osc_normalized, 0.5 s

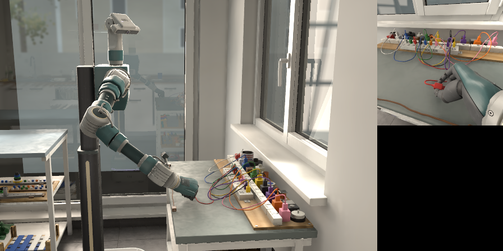R 363 -465 828, 10 62 -78, 100 -7 7, 4, tips 15 34 124, 15 61 125, 6 45 63, -10 43 56, -22 41 51. Base. Camera 183 -1980 1434, 11 97 -20, 99 -12 1

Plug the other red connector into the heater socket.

[0.018, -0.400, -0.089, -0.004, 0.001, 0.017, 1.00, 0.000, 0.000, 0.000, 0.000, 0.000, 0.000, 0.000, 0.000, 0.000, 0.000, 0.000, 0.000, 0.000, 0.000, 0.000, 0.000, 0.000, 0.000]
